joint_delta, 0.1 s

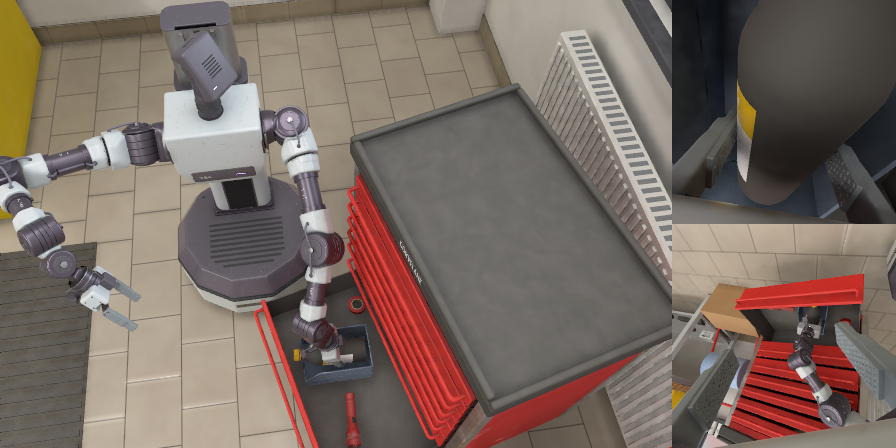R joints 127 67 -118 110 -50 26 43, 518 -255 733, 30 57 -76, -91 -7 -41, 102. L joints 70 11 -127 41 -59 4 -141, 551 275 284, -5 26 -96, -100 2 5, 74. Torso joints 359. Camera 1189 203 2186, -51 6 -86, 14 99 -1

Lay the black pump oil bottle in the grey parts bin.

R499501500501501499499500 L501501501504499498501491
